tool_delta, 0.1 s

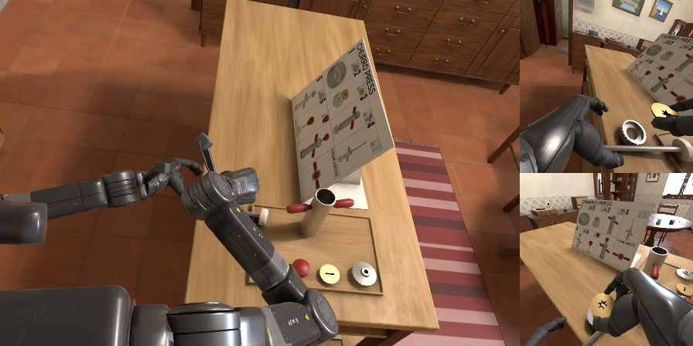R 61 760 574, -21 81 55, 93 0 36, 29, tips 15 14 125, 15 72 125, 7 45 63, -10 43 55, -22 42 51. L -17 839 603, 77 64 3, 4 0 -100, 82, tips 15 2 124, 23 -95 126, 6 -95 125, -10 -40 66, -21 -39 60. Base. Camera 888, 13 78 62, 99 -17 0

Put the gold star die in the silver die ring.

R483512553495500507485t501517498i502485496m500500500r500500500l500500500 L501501501500500500501t500501500i500500500m500500500r500500500l500500500 B500500500
